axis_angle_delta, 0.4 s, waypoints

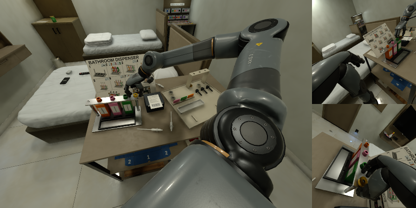R 530 -225 158, -1 0 -100, 68 73 0, 42, tips 17 21 123, 27 81 125, 6 78 125, -13 40 64. L 617 357 304, -16 -30 -94, -68 72 -12, 96, tips 17 13 122, 29 -106 123, 6 -107 125, -18 -107 121. Base. Head -38 48. Camera 112 -47 564, 53 -41 -74, -61 -79 0

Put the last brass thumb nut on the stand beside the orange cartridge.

right position: 0.1 -0.1 0.1; rotation: 0.51 -0.20 0.84 0.1; gripper: 3.5; thumb: 0.0 0.0 0.0; index: -0.1 -0.8 0.0; middle: 0.0 -0.6 0.0; ring: 0.0 0.0 0.2
left position: 0.0 0.0 0.0; rotation: 0.95 0.30 0.08 0.1; thumb: 0.0 0.0 0.0
base: 0.0 0.0 0.0
